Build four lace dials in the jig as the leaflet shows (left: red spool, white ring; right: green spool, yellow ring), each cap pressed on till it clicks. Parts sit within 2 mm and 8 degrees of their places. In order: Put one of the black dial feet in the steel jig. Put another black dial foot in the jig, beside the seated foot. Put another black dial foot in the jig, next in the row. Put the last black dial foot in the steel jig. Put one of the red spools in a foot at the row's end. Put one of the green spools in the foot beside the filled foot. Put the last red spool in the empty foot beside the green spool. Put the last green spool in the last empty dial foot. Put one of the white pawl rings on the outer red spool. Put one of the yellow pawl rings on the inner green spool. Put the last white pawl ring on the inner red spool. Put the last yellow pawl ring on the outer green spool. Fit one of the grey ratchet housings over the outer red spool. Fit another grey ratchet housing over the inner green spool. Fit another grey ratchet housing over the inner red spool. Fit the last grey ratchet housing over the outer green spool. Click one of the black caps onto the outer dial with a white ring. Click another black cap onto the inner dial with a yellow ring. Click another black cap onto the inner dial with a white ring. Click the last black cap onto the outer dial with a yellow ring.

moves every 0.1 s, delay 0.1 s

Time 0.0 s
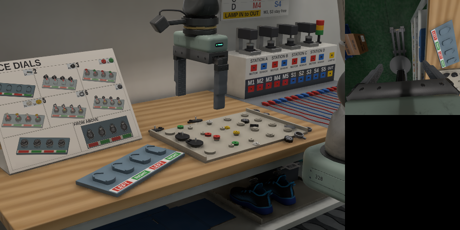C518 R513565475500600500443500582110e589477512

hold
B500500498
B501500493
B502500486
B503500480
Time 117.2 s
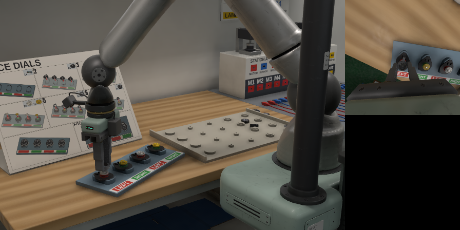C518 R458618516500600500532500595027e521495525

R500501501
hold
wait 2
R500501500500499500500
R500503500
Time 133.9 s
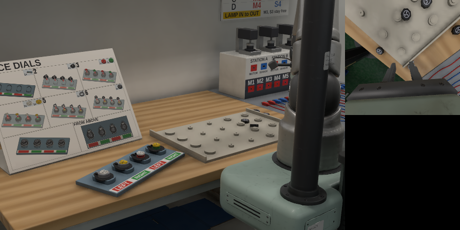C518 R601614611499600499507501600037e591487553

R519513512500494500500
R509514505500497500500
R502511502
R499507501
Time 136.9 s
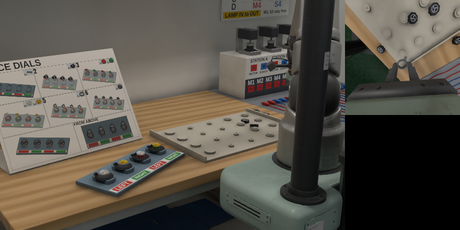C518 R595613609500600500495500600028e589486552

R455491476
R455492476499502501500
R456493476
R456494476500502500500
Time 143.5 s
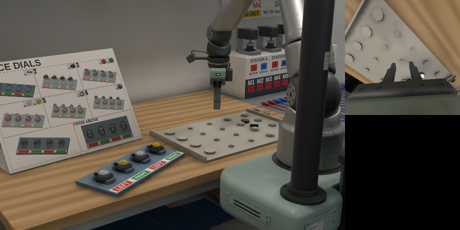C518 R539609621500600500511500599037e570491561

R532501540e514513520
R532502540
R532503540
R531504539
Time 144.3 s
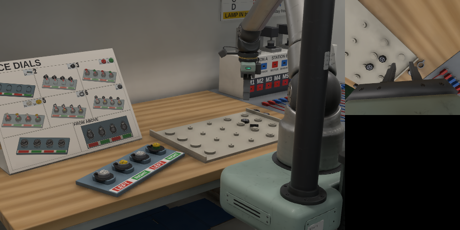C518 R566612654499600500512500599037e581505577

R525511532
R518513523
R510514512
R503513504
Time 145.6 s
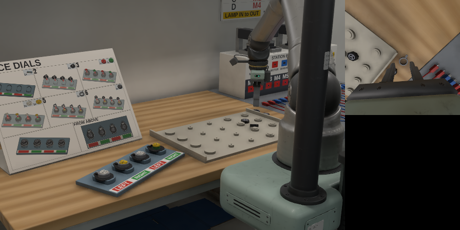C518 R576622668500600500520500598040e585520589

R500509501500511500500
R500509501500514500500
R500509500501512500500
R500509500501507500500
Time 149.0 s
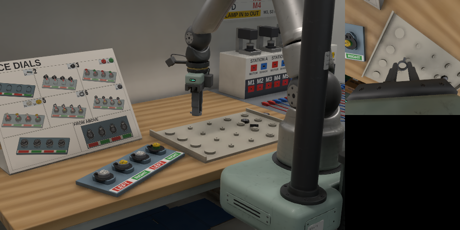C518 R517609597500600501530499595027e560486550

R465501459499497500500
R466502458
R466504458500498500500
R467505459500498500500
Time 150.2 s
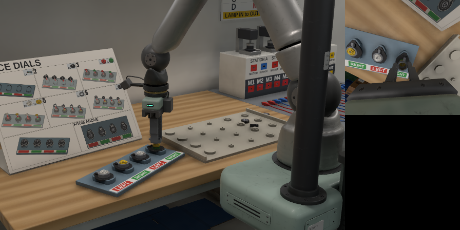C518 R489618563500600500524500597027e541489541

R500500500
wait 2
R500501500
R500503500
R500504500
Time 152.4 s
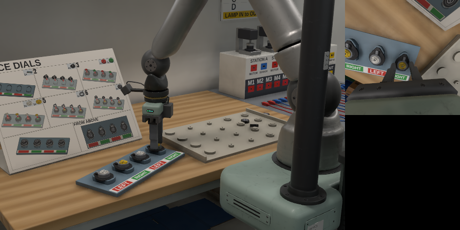C518 R489619563500600500524500597037e541489542

R519479515499502500500
R530483524498505500500
R536487529496506499500
R539491532496507499500
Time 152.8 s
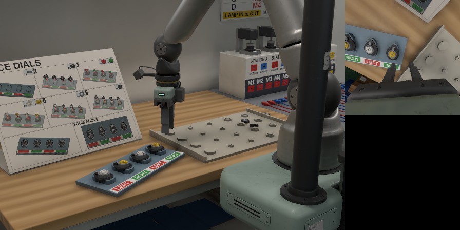C518 R499612571499600498529502596037e549486541

R540493533496509499500
R541494532495510499500
R541496533495510499500
R541498532495509499500
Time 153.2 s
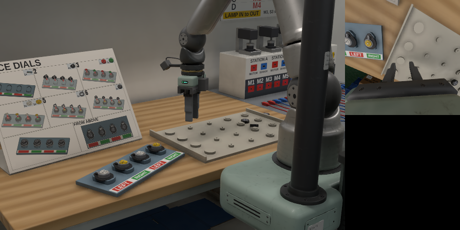C518 R516609585500600491541509591037e558484545

R541498532495509499500
R541499533496509499500
R541500532496509498500
R541502531495509498500e515510521
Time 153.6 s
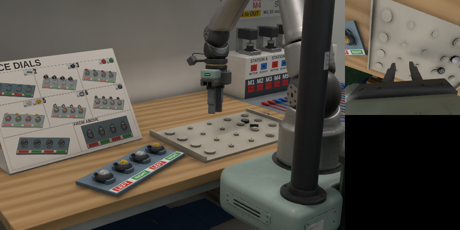C518 R535608599499599484554514583037e565486551

R541503532495509498500e516512523
R542504532495510497500
R542505531496510497500
R538508527496508498500
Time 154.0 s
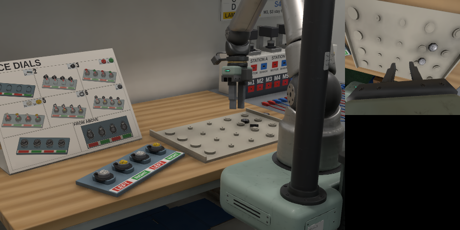C518 R553609613500597476566518573037e572491561

R533512522496507498500
R524515515497505498500
R513515505499503499500
R504513499
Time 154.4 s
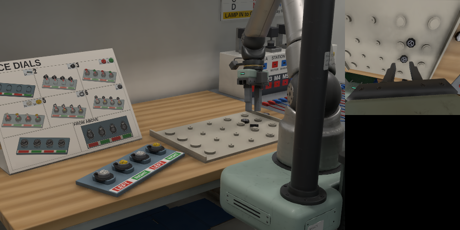C518 R566615621499596471573521566037e576498571

R500508498
R500504499
hold
R500501500
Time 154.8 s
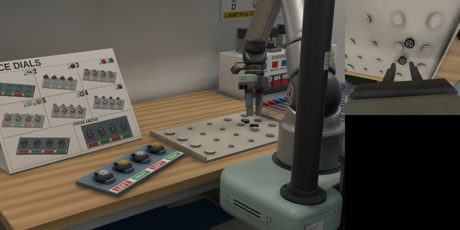C518 R567618620499596471573520565037e576500572

hold
hold
R500506498501500502500
R500513496501500503500
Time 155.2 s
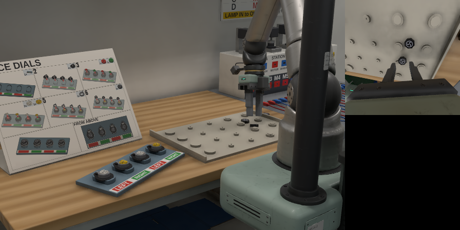C518 R566618621499596472573520565037e576500572

R500515495501501502500
R499513496
R500509497
R500505499
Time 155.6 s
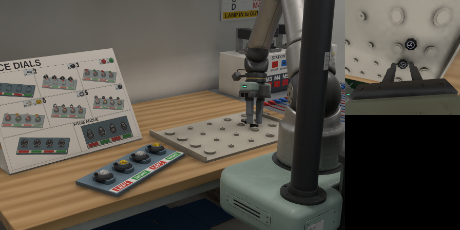C518 R566624618496596473573521565037e578501574

hold
hold
R500500500500500500481
hold
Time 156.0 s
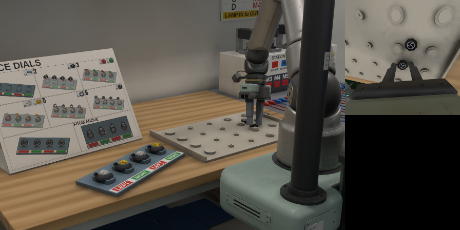C518 R566625618496596473573521565027e578502574

hold
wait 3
R499489501
R497478500
R487477490
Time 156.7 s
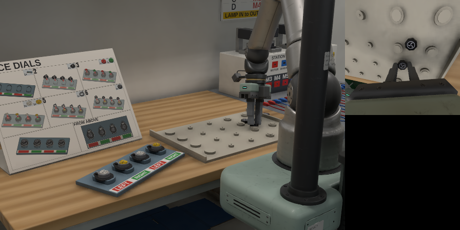C518 R566624619496596473573521565027e578501573

R476481478501500500500
R468485470
R464488465502501500500
R462491464502502499500
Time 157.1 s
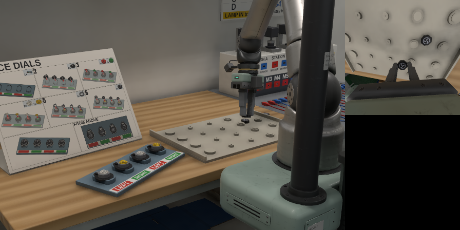C518 R555614609496597475573520565027e572491561

R461492463503502499500
R461494463503501500500
R462495462502501500500
R461495462502502499500
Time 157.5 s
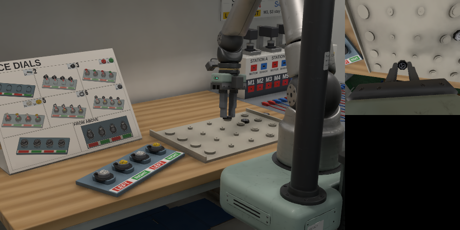C518 R538611592497598479575516564027e566485550

R461496463503502499500
R461496462503501500500
R461497462502501500500
R461498463503502500500
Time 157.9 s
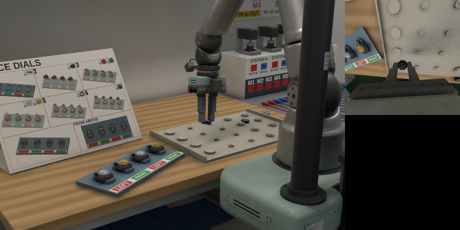C518 R522609578498599483577512563027e561483542

R461498463503502500500
R462498462503501500500
R462499462502501499500
R461499462502502499500
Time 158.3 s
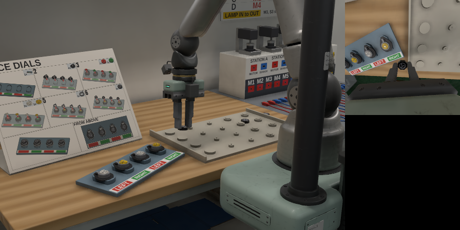C518 R503608559498599488578508561027e553482534

R461500463503502500500
R461501463503501500500
R461501462503501500500
R462502462503502500500
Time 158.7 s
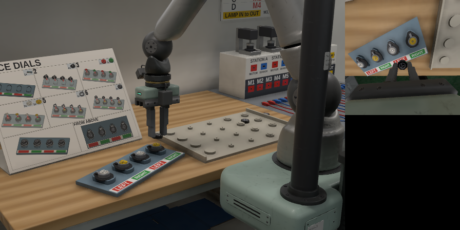C518 R486609543499600493580505560027e543484529

R462503462503502500500
R461505463503502500500
R462506464
R467508468502501500500
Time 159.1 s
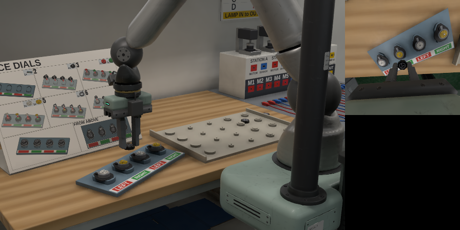C518 R468610526500600498582501558027e531489523

R474511474502501500500
R484513484
R493514493501500501500
R498511499
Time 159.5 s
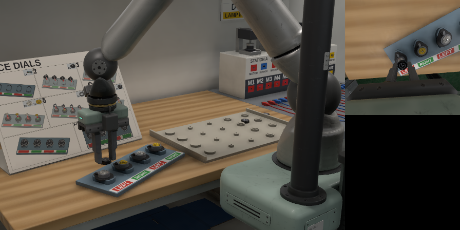C518 R459615517500600500582500557027e523494520

R500506500500500500500
hold
R500501500
hold
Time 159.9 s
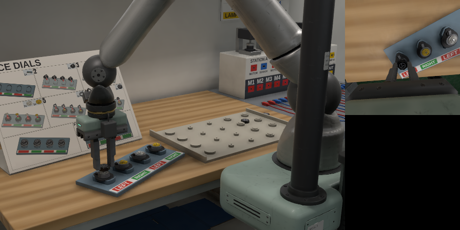C518 R458618517500600500582500557027e522494520

R500500500
hold
R500501500
R500503500
R500504500
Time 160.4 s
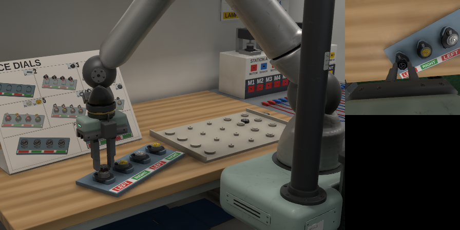C518 R458618516500600500582500557027e521495520

R500505500
R500506500
R500506500
R500508500
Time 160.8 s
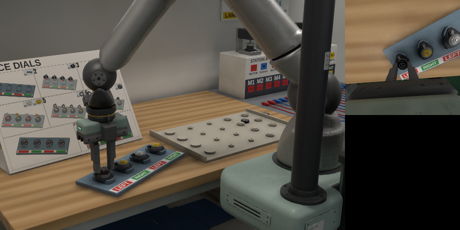C518 R458620516500600500582500557027e520495520

R500509500
R500509500
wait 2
R500504500
R500501500
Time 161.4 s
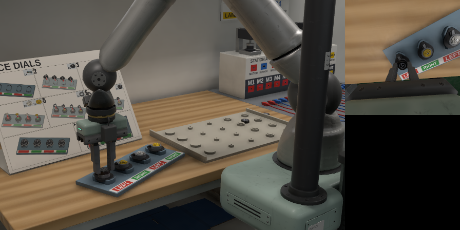C518 R458620516500600500582500557027e520495520

R500500500
R500500500500500500510
hold
hold
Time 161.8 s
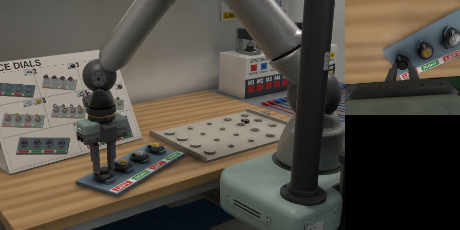C518 R458620516500600500582500557037e520495520

hold
R500498500
R500489502
R502480505
R509481518
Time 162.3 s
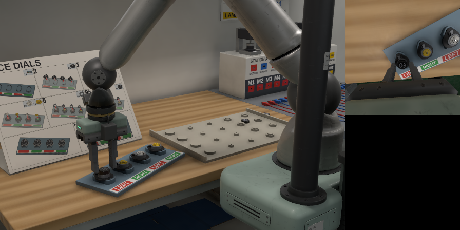C518 R458618517500600500582500557037e521494520

R517487531501500500500
R523491540501501501500
R527493542502501501500
R531495543502501501500
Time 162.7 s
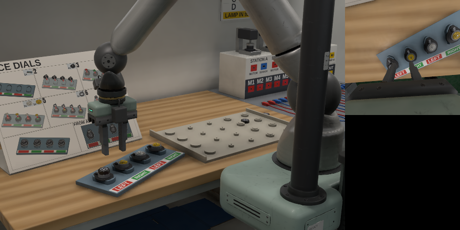C518 R465611529499600501583500556037e530489523

R533496542502501502500
R535496540503501502500
R536497539503501501500
R538498537502501501500
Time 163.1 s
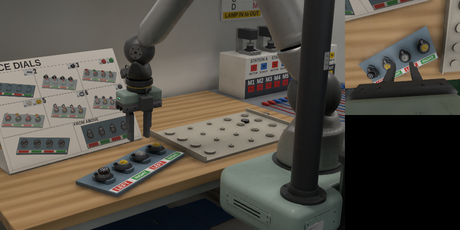C518 R480609547496600505583501555037e541484527

R540499535502501501500
R541499533503502501500
R542499531503502501500
R544499530502501502500
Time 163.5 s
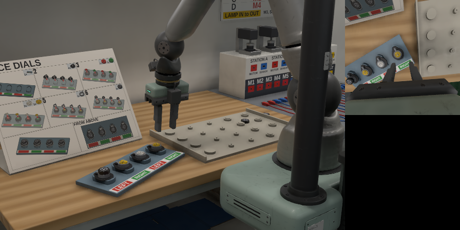C518 R497609563494600508585500553037e551481529

R546500528502501502500
R546501526503501501500
R547501523503501501500
R548501521502502501500
